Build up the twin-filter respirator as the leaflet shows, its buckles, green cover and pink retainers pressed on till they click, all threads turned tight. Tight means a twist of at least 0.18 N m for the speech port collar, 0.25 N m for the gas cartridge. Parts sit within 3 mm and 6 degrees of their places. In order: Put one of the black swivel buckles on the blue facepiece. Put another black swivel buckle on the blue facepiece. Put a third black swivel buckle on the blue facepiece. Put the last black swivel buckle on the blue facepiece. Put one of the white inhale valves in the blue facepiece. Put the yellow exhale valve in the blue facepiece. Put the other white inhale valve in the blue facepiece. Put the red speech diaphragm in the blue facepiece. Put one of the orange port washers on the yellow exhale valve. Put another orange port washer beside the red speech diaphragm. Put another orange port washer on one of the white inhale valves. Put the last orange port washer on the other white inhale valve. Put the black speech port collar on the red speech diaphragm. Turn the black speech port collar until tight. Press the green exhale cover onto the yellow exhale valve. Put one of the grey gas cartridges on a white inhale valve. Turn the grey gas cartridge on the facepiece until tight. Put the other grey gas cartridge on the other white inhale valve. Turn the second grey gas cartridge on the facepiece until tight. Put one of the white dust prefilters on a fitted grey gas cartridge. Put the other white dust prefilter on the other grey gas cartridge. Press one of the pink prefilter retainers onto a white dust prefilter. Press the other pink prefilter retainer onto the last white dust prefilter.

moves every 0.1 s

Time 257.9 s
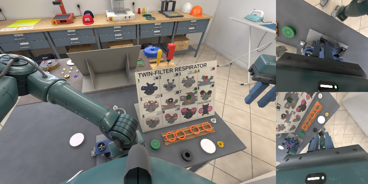C545 R583567307500600500592500461021e632531254 L491629291501600500410501456014e424546313 E500545

L500517501
L500517501
hold
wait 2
L500509501
L500502501500499500510
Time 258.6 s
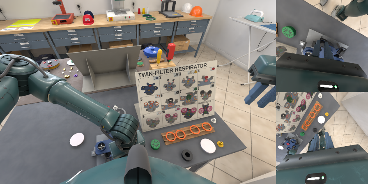C545 R583567307500600500592500461021e632531254 L491629291500600500410500456014e424546313 E500545

L500500500500500500507
hold
hold
hold
hold
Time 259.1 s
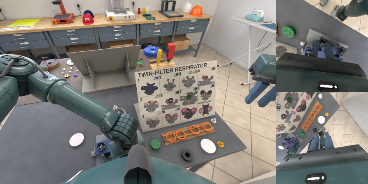C545 R583567307500600500592500461021e632531254 L491629290500600500410500456021e424546312 E500545

L500492500
L499484503e498486500
L496479514500502500500
L491480527500505500505
L485488543500506500500
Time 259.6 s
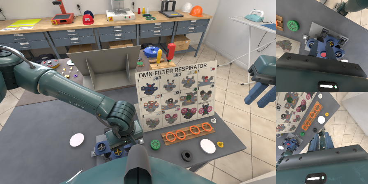C545 R583568307500600500592500461021e632531254 L488621298500600500408500460026e420540311 E500545

L481497553500507500500
L479502556500507500500
L479503558500507500500e485499494
L480504559500507500500e493500497
L480505559500508500500e497503499
